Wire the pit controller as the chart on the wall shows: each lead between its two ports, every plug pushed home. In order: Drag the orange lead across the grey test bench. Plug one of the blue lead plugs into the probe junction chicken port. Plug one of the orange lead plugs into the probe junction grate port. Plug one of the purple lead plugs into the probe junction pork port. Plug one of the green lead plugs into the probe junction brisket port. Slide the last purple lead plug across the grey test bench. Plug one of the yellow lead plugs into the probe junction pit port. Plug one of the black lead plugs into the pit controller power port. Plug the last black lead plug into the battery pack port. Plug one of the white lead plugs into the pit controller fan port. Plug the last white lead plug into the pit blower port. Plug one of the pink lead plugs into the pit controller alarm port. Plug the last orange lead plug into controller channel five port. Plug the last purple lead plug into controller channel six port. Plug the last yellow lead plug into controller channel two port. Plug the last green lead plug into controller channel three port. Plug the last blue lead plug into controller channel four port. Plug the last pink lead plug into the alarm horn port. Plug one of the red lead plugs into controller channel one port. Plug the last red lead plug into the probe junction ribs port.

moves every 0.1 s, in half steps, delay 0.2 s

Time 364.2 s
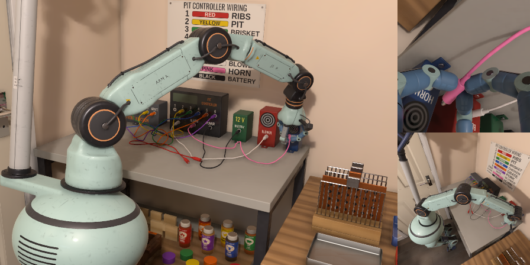C518 R586621610501595530400500503007t500485632i508505631m492505631e511536555

hold
hold
hold
hold
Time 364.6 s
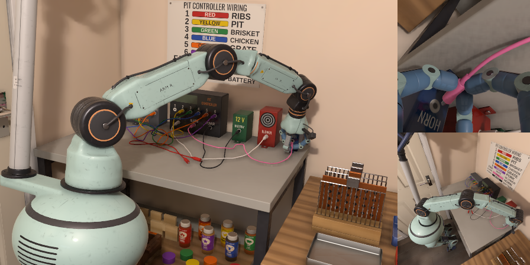C518 R589628614500595531400500502007t500485632i508505631m492505631e514544556

hold
R504500505t500512491i497490495m502490495
R508500509
R508502512
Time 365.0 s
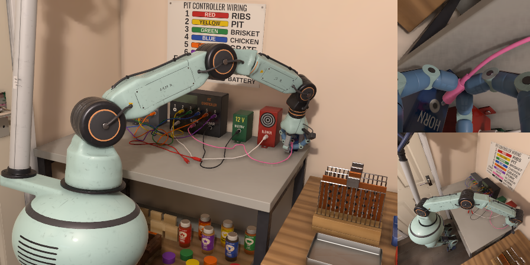C518 R589628614501595531400500502007t500485632i508505631m492505631e514544556

R506500510
R504500507
R502500506
hold
